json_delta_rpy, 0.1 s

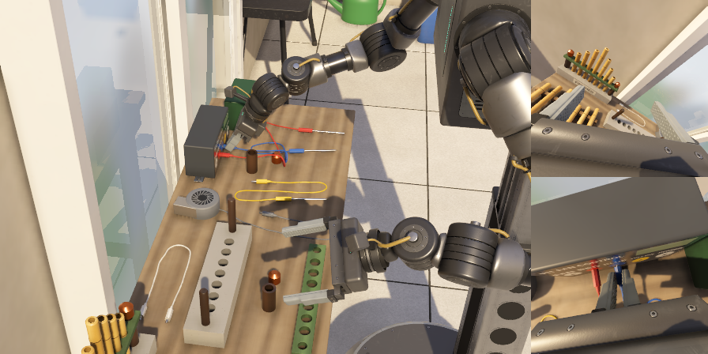R 606 -265 45, 52 -2 -86, -2 -100 1, 11. L 365 478 355, 94 1 -34, 14 -92 36, 110. Base. Camera 288 1346 1221, 11 -78 -62, -99 -14 0

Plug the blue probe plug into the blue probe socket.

{"right": {"position": {"x": -4.2, "y": 0.1, "z": -0.5}, "grip": 0.00}}
